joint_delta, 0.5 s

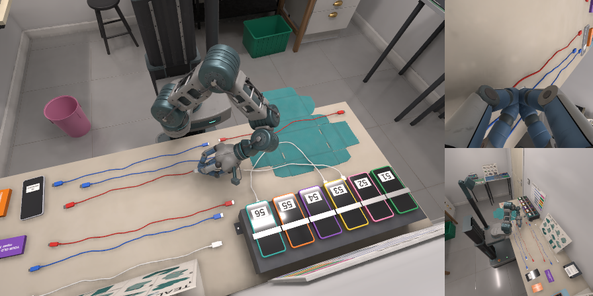R joints 22 -80 32 114 62 73 151, 407 -5 879, -16 -75 -64, -79 -29 54, 0, tips 0 -9 159, 8 0 158, 0 9 158, -9 0 159. Torso joints 518. Base. Camera 779 -64 1668, -47 17 -86, 29 96 2

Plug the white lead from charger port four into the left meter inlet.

R422491462525557470412500t500532477i457500463m500458463r543500462 B500500500
